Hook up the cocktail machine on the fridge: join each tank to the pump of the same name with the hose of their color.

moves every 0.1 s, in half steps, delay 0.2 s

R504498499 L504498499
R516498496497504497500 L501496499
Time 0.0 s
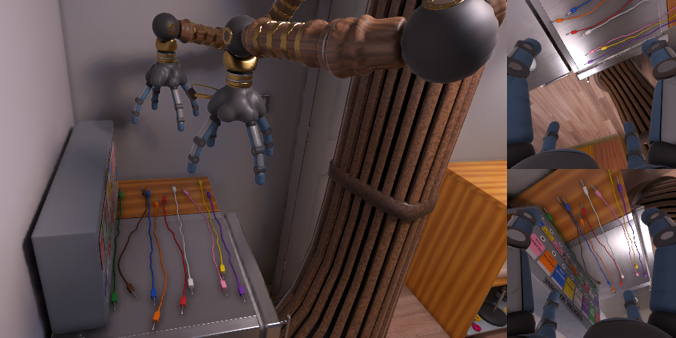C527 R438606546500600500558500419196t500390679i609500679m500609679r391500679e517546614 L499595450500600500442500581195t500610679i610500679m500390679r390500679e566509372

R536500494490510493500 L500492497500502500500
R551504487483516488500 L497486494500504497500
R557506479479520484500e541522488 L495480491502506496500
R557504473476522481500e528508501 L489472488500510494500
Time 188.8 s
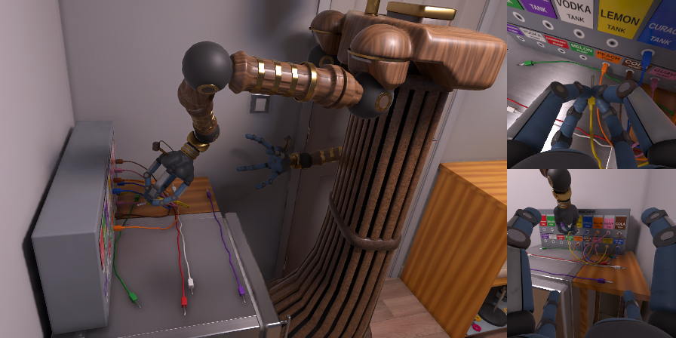C527 R518663590416483448452568555196t500390679i609500679m500609679r391500679e667625611 L433661500443573462418452532009t500512676i511500675m504484678r483505677e482541449

L462496489503526500500
L475498491501518501500
L487498495500510500500
hold
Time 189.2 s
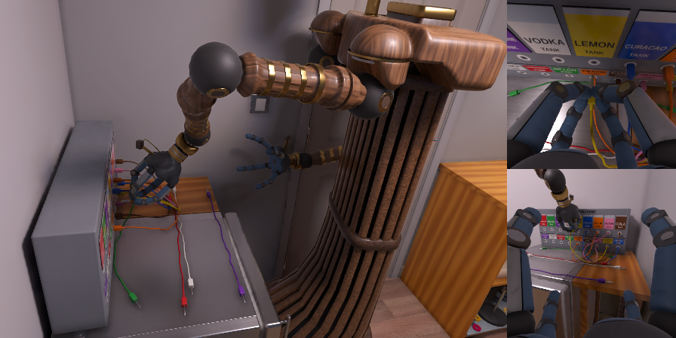C527 R518663590416483448452568555196t500390679i609500679m500609679r391500679e667625611 L422659497436573477428452550009t500512676i511500675m504484678r483505677e488540438

L501498501
hold
hold
L499496499501498499500
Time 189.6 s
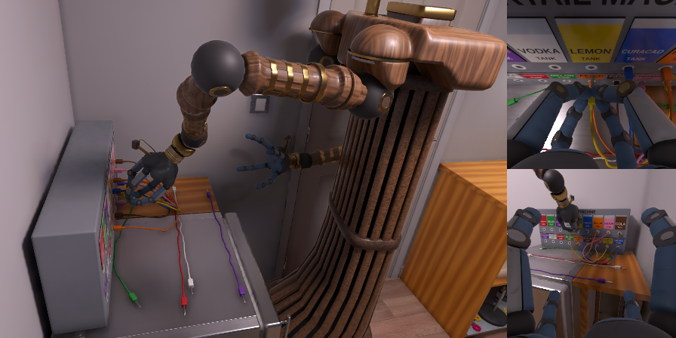C527 R518663590416483448452568555196t500390679i609500679m500609679r391500679e667625611 L421659497435573479430452553009t500512676i511500675m504484678r483505677e489539436

L494494497504494496500
L489494497503494494500
L485496495503496494500
L486500497
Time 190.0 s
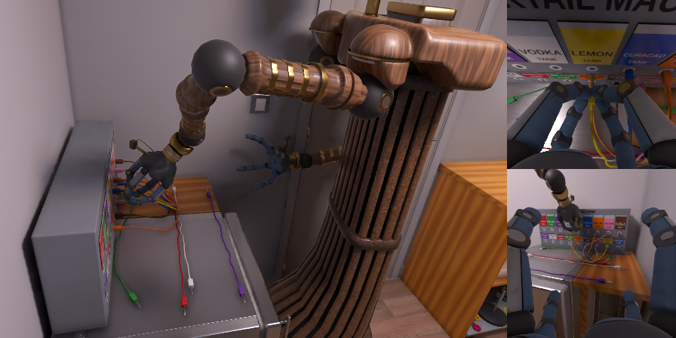C527 R518663590416483448452568555196t500390679i609500679m500609679r391500679e667625611 L420659497437575479428453550009t500512676i511500675m504484678r483505677e489539436

L490506496499500501500
L493510496496500507500
L493508498497500514500
L492502500497500514500
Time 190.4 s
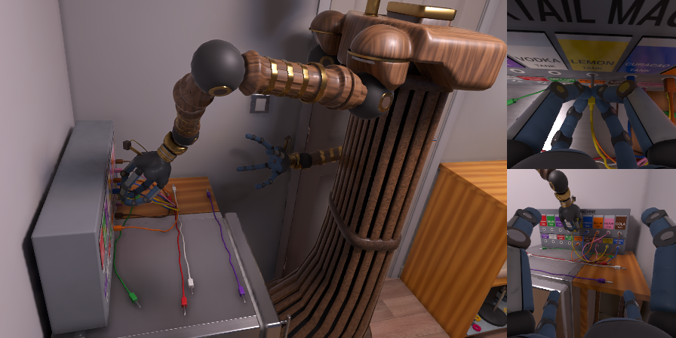C527 R518663590416483448452568555196t500390679i609500679m500609679r391500679e667625611 L416659496438576479426454549009t500512676i511500675m504484678r483505677e489539436

L494500500497500511500
L497500500497500508500
hold
hold
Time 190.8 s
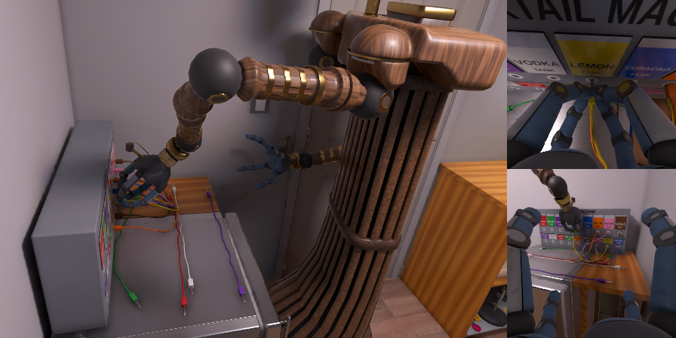C527 R518663590416483448452568555196t500390679i609500679m500609679r391500679e667625611 L414661495431569476431448551009t500512676i510500675m504484678r483505677e487543437

hold
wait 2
L501498499t500501500i500501500m496505497r505496497
Lt500503501i503500501m496502499r502496499
hold
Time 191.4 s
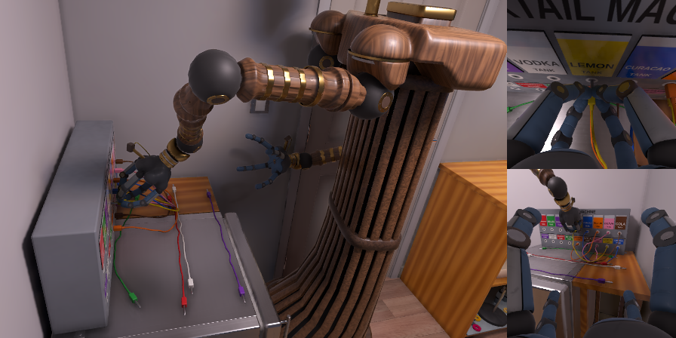C527 R518663590416483448452568555196t500390679i609500679m500609679r391500679e667625611 L414661495431568476431448551009t500512676i510500675m504484678r483504677e487544438

Lt500500501i501500500m497505498r505496498
Lt500496498i495500497m497510495r510496495
Li494500497r511497495
hold
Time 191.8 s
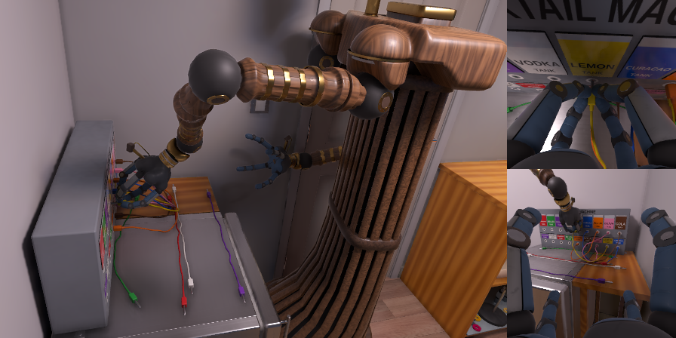C527 R518663590416483448452568555196t500390679i609500679m500609679r391500679e667625611 L414661495431568476432448551013t500514677i512500676m503482678r482503678e487544437

Lt500501501i501501501m496505498r505496498
Lt500503502i503501502m496502499r502496499
hold
Lt500499499i499500499m497507496r507497496
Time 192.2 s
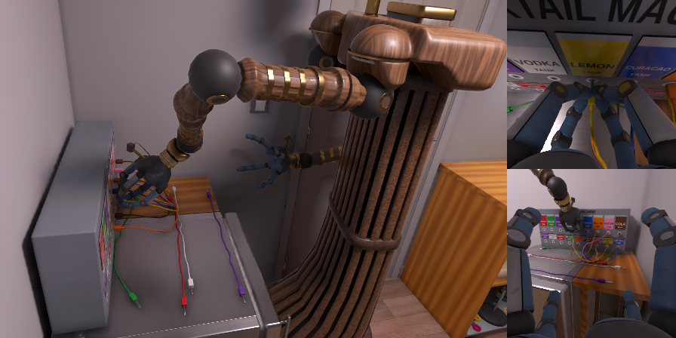C527 R518663590416483448452568555196t500390679i609500679m500609679r391500679e667625611 L414661495431568476432448551010t500513676i510499675m504483678r483504678e487544437

Lt500496497i494500497m497511494r511497494
Lt500494496i492500495m497514492r514497492
L500500500t500489494i484500490m496522487r522496487
L497502500t500496498i494500496m496512493r513496493
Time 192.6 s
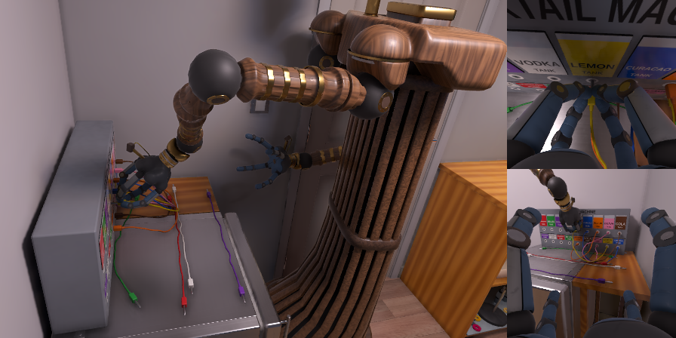C527 R518663590416483448452568555196t500390679i609500679m500609679r391500679e667625611 L414661495431568476432448551010t500513676i510500675m504483678r483504677e487544437

L496502498t500503502i502501502m496503499r503495499e500514497
L493500498t500496497i492501495m496514492r514495492e505520487
L490500496t500488492i481501487m496525484r524495484e505524487
L489498494499500501500t500486491i478501485m497528482r527496483e505520487
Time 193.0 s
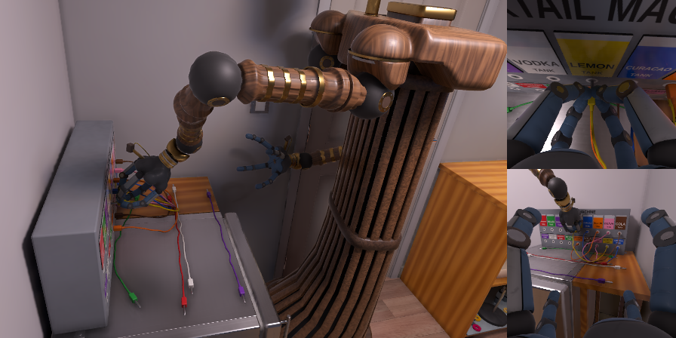C527 R518663590416483448452568555196t500390679i609500679m500609679r391500679e667625611 L414661495431568476431448551010t500513676i511499675m504483678r483504677e487545437

Lr526495483e503514492
Li480502486
hold
hold
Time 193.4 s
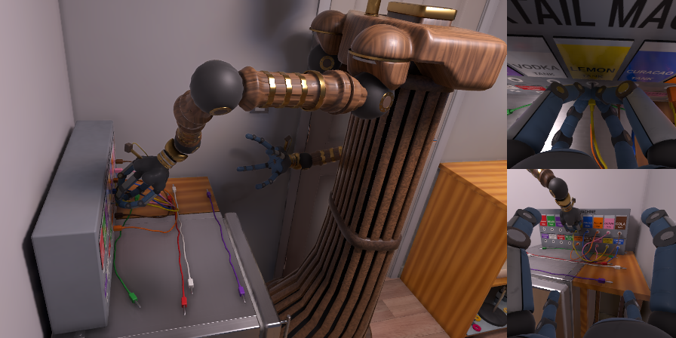C527 R518663590416483448452568555196t500390679i609500679m500609679r391500679e667625611 L412661494431568476432448551005t500510674i509498674m503485677r484505676e488549434

L501500501t500492495i485501490m497519488r519496489
Lt500498498i496500497m499506497r506499497
Lt500501500i501500500m500499500r499500500
L500496500t500501500i501500500m500499500r499500500
Lt500502500i502500500m499499500r498500500
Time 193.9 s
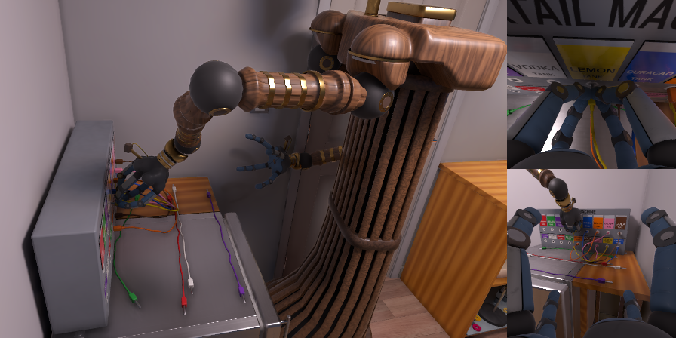C527 R518663590416483448452568555196t500390679i609500679m500609679r391500679e667625611 L412661494430567476432448551006t500510674i510499674m504484677r484506677e488549434

L506498503t500499499i500500499m499501499r501500499
L520504506500502503500t500503500i503500500m499498499r497500500
L535510511498506504500t500505505i505502505m496498501r499494502
L544512511497508506500t500503504i504502504m496498501r501494502
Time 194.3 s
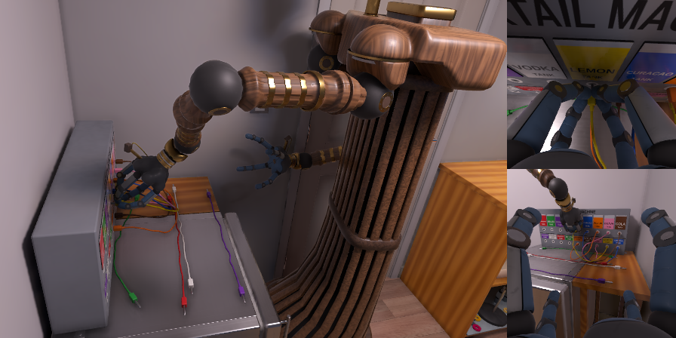C527 R518663590416483448452568555196t500390679i609500679m500609679r391500679e667625611 L412661494430568476432448551011t500512675i512498674m504482678r482506677e488549434

L541512511500506506500t500505502i501501503m497498501
L530508508500502503500i502500500r504499500
Lt500497499i497499498m500502499r502500499
Li497500498m500503499
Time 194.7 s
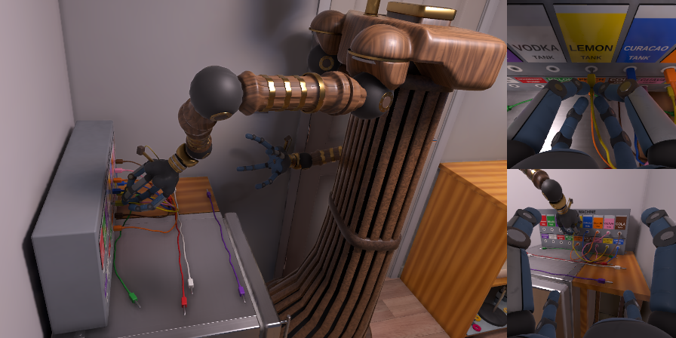C527 R518663590416483448452568555196t500390679i609500679m500609679r391500679e667625611 L419663496427565478436446555019t500518679i518501679m500480679r481501679e489552433

L497498500
L492498497t500498501i498500501m500503501r502500501
L485498495m500503501
L482498495m500504501
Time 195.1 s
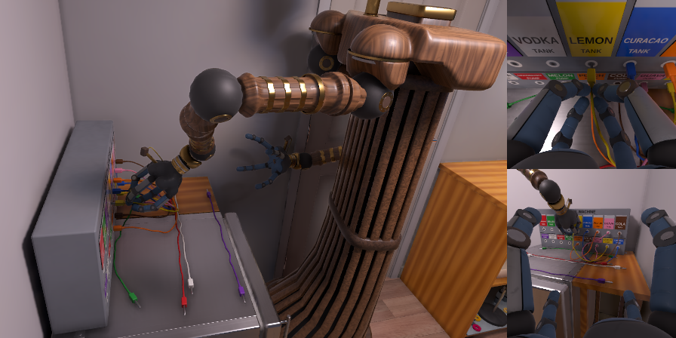C527 R518663590416483448452568555196t500390679i609500679m500609679r391500679e667625611 L421664497427564479436446555015t500515678i516500678m500481678r484500678e489552433

L479498492t500501500i498501499m500503498r503500498
L473498489t500501501r503500498
L469498488
L465498486m501502499
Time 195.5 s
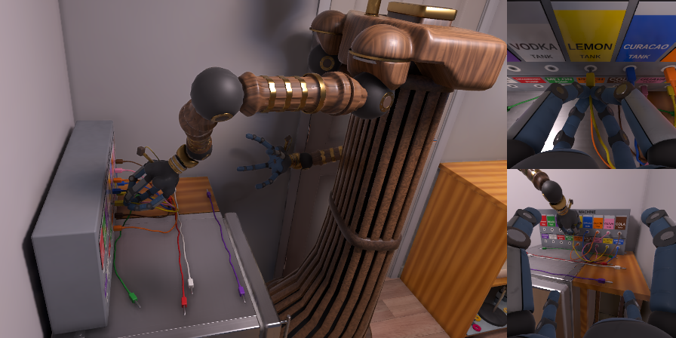C527 R518663590416483448452568555196t500390679i609500679m500609679r391500679e667625611 L419663497427565479436446555005t500509676i513496677m500485679r486500679e489552433

L464500485
L473500489
hold
hold
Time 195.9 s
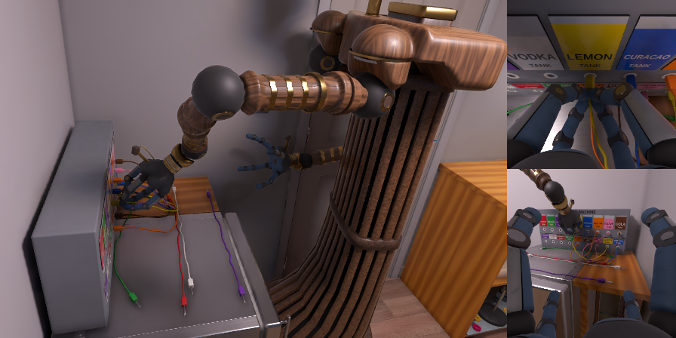C527 R518663590416483448452568555196t500390679i609500679m500609679r391500679e667625611 L415663496427565479436446555003t500506674i511494676m499483678r486498678e489551434

hold
L500504494t500507504i502504502m501502500r501502500
L520506501t500513504i507504502m501497500r495502500
L527504505t500516503i513504502m500492500r489502500
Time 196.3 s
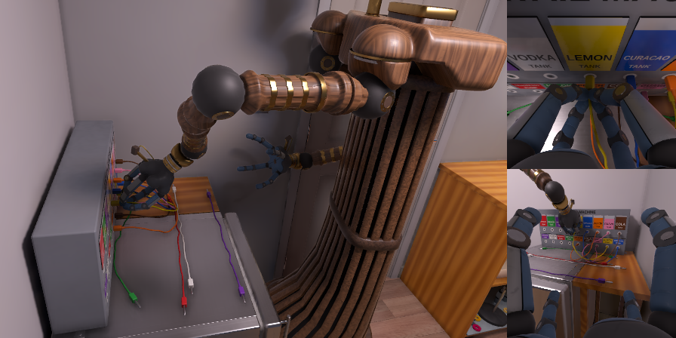C527 R518663590416483448452568555196t500390679i609500679m500609679r391500679e667625611 L415663496427565479436446555003t500506675i511494676m500483678r486498678e489551434

L528498506t500515502i513503502m500490501r488501501
L525488506500496500500i509502501m500492501
L524482508500488500500
L528476506500478500500t500501500
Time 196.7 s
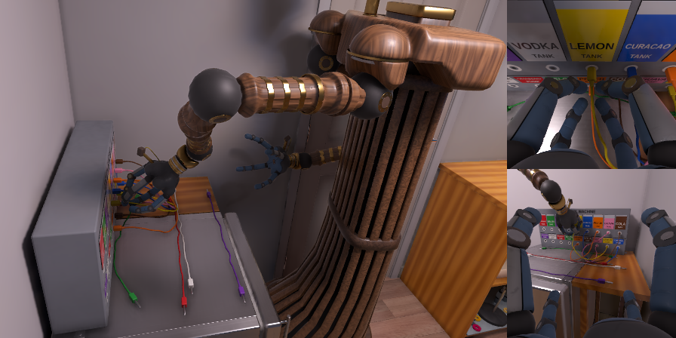C527 R517663590416483448452568555196t500390679i609500679m500609679r391500679e666625611 L420663496427565478436446555029t500525679i524499679m500476679r476500679e489552433

L534474501500472500500
L539480485499466499500
L538486470500464497500
L531496457500462497500
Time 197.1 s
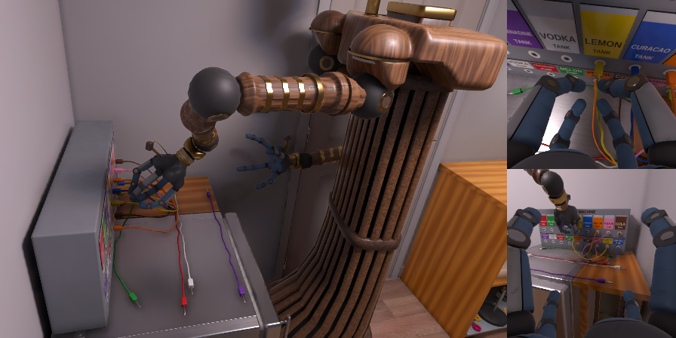C527 R518663590416483448452568555196t500390679i609500679m500609679r391500679e667625611 L427658496432565466428446543034t500527679i526500679m500473679r474500679e487552435

L523504448499462499500e500516497
L516510447500462500500
L513512447500462500500
L513516447500462497500
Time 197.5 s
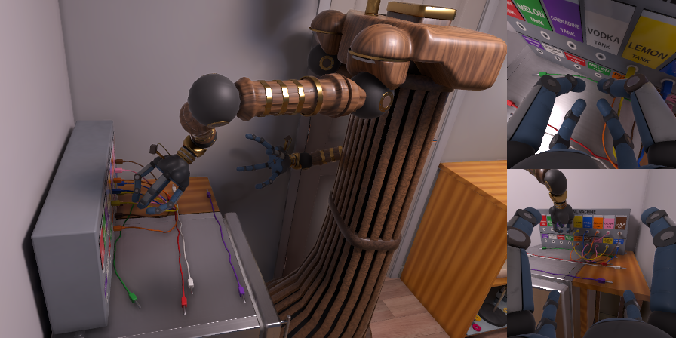C527 R518663590416483448452568555196t500390679i609500679m500609679r391500679e667625611 L433658485445566449418447520034t500527679i526500679m500473679r473500679e487556435

L510514446500462497500
L507516446500462500500
L507516446500464500500t500503500i503500500m500498500r497500500
L507518446500464500500t500508500i509500500m500492500r492500500
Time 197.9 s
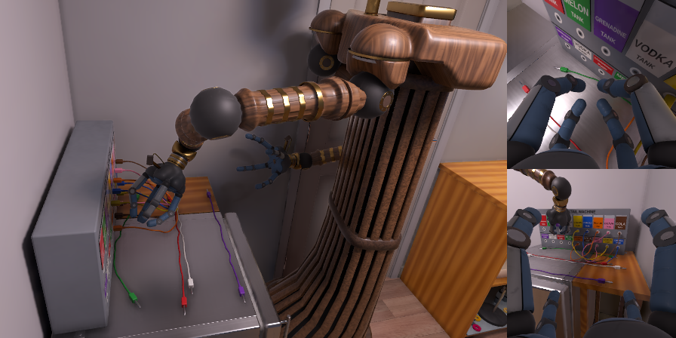C527 R518663590416483448452568555196t500390679i609500679m500609679r391500679e667625611 L436662473463567436415448495034t500527679i526500679m500473679r473500679e489562432

L507518446500464500500t500513500i514500500m500487500r487500500
L507518446501462499500r489500500
L506520448503462500500m500493500e507526493
L506522448501464501500
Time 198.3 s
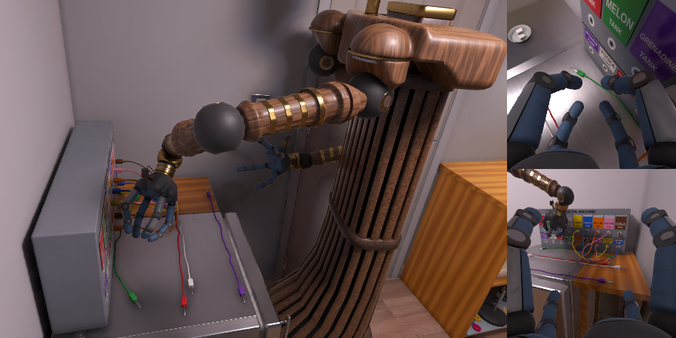C527 R518663590416483448452568555196t500390679i609500679m500609679r391500679e667625611 L438666460482568428420448471053t500537679i536500679m500464679r464500679e491568429

L506522448500464500500
L506524448500464500500r499500500e498508504
L507528452501464501500e494500508
L505526459501468501500e500514503
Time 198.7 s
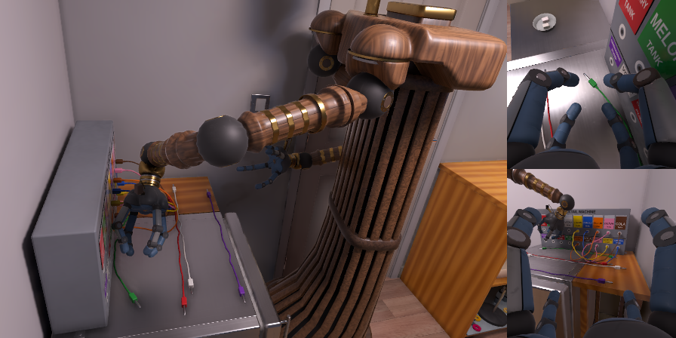C527 R518663590416483448452568555196t500390679i609500679m500609679r391500679e667625611 L439672448504569427432449448061t500540679i541500679m500460679r460500679e494574427

L507528466503472500500e504530502
L506522478501478501500e503526503
L505516487500486500500
L504508496500494500500
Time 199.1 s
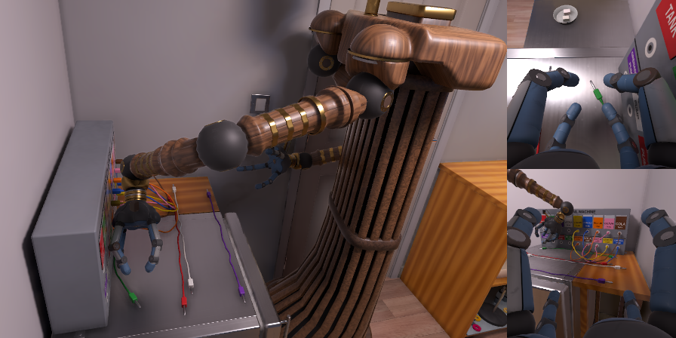C527 R518663590416483448452568555196t500390679i609500679m500609679r391500679e667625611 L441678439521569431446449433061t500540679i541500679m500460679r459500679e494577428

hold
hold
hold
hold
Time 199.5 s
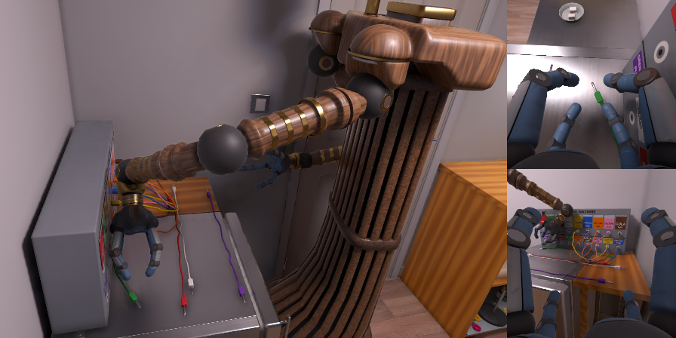C527 R518663590416483448452568555196t500390679i609500679m500609679r391500679e667625611 L441680438524569432449449430061t500540679i541500679m500460679r459500679e494580428

L500502494498504504500t500495500i495500500m500505500r506500500
L500506486498506507500
L502512476498510510500t500496500i495500500
L502518470495514513500t500497499i495500498m500505498r505500498
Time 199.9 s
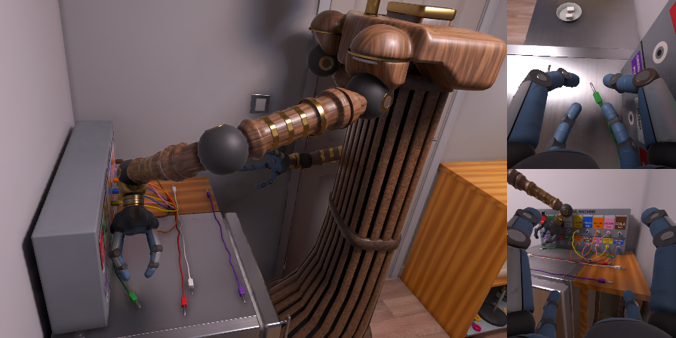C527 R518663590416483448452568555196t500390679i609500679m500609679r391500679e667625611 L441681437521569431449448431056t500538679i539500679m500462679r462500679e494579428

L501526472495516515500t500499500i499500500m500501500r501500500
L501534480497514514500
L503536489498508507500
L503532500r499500500
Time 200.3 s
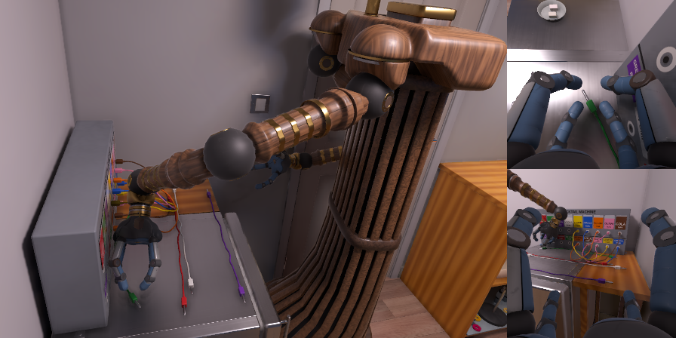C527 R518663590416483448452568555196t500390679i609500679m500609679r391500679e667625611 L440686431507569428448441438049t500535678i535500678m500466678r466500679e498580423

L510516513503500486500
L515500522505500473500e484502524
L511494514505500482500e485496517
L503496509
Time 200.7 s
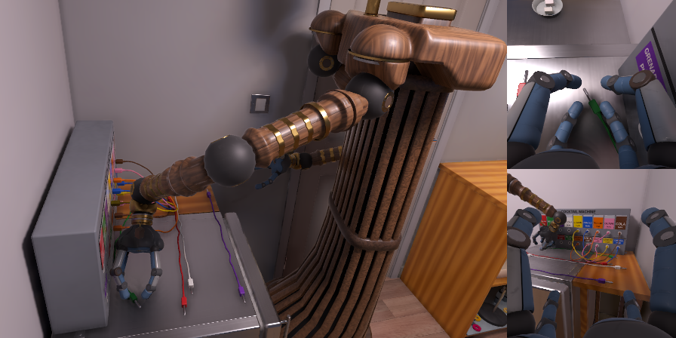C527 R518663590416483448452568556196t500390679i609500679m500609679r391500679e667625611 L442692431510569429443445439050t500535679i535500679m500465679r465500679e498584423

L490504507500500500500
L481510509t500497500i497500500m500503500r503500500
L487512510t500492500i492500500m500509500r509500500
L496510507t500488500i488500500m500512500r512500500
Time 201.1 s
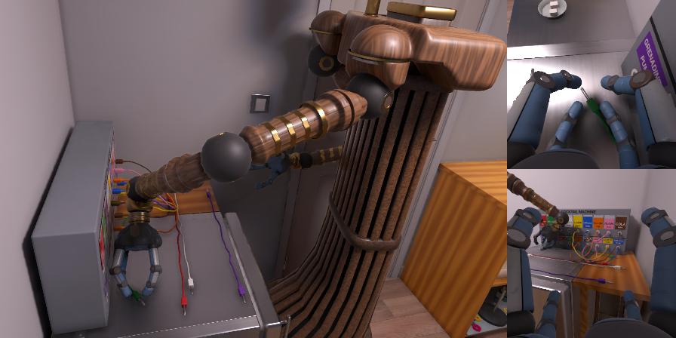C527 R518663590416483448452568555196t500390679i609500679m500609679r391500679e667625611 L441692433513570430440449438050t500535679i535500679m500465679r465500679e496583426

L500506506t500488500i488500500m500513500r513500500
L501504504t500488500i487500500m500513500r513500500
L501504507t500500499i498500498m499503498r503499498
Lt500501498i497500496m498505495r505498495
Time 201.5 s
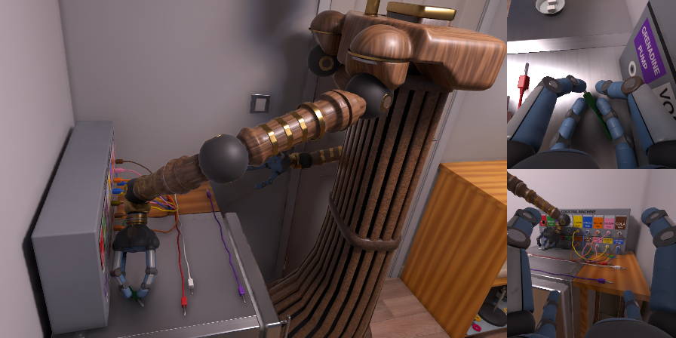C527 R518663590416483448452568555196t500390679i609500679m500609679r391500679e667625611 L439695434514570429440449438025t500521679i523500679m501476680r476501680e495586429

L501502504t500499497i496500495m497507493r507497493
hold
Lt500495498i494500498m497509496r509498496
L501496501t500497499i496500499
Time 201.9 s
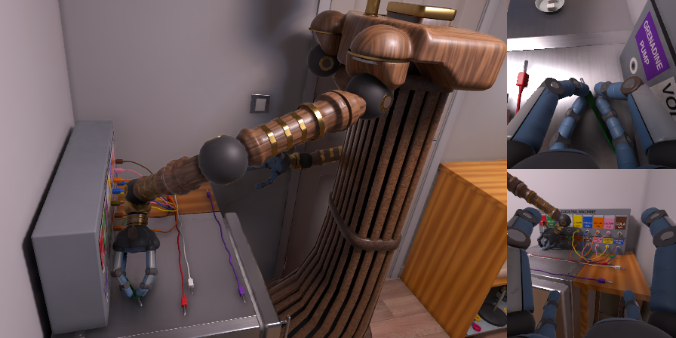C527 R518663590416483448452568555196t500390679i609500679m500609679r391500679e667625611 L439696435514570429440449438019t500519677i517500675m504480677r480502677e495587430

L501490504
L501482504
L501472507
L503464509
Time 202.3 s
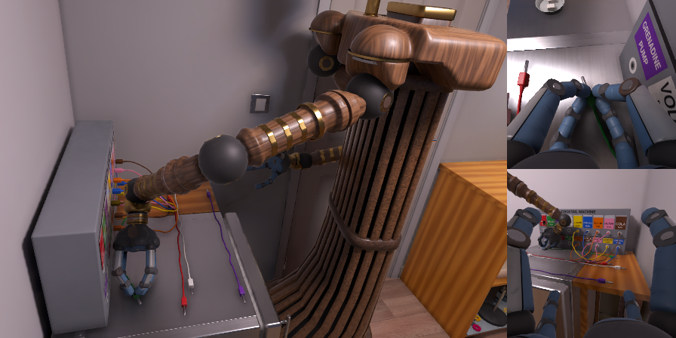C527 R518663590416483448452568555196t500390679i609500679m500609679r391500679e667625611 L439695436513570429440449438014t500515675i515500675m505482677r481503676e495586430

L503458511
L503454511
L503462511
L501478507e494484503
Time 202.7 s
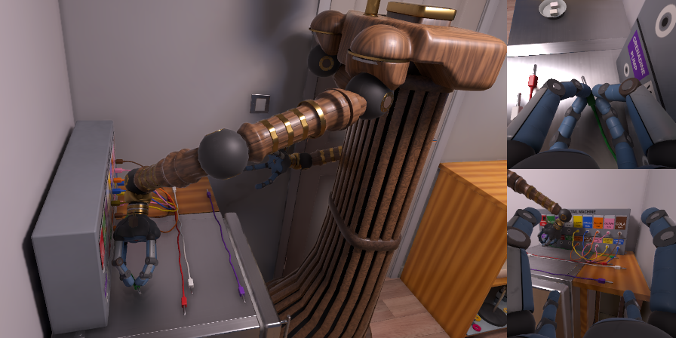C527 R518663590416483448452568555196t500390679i609500679m500609679r391500679e667625611 L439687437513570429440449438014t500515675i515500675m505482677r481503676e495582428

L503490503
hold
hold
L501498501
